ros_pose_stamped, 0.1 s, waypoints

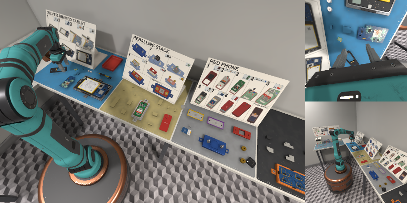R 392 437 83, -1 3 -100, -82 -57 0, 57. Camera 108 -433 780, 49 29 -82, 58 -81 6
pose: {position: {x: 0.3916, y: 0.4368, z: 0.0829}, orientation: {x: -0.885, y: 0.466, z: 0.012, w: 0.009}}
gripper: {position: 0.0573}

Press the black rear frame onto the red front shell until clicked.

pose: {position: {x: 0.3841, y: 0.5211, z: 0.0693}, orientation: {x: -0.920, y: 0.391, z: 0.005, w: 0.002}}
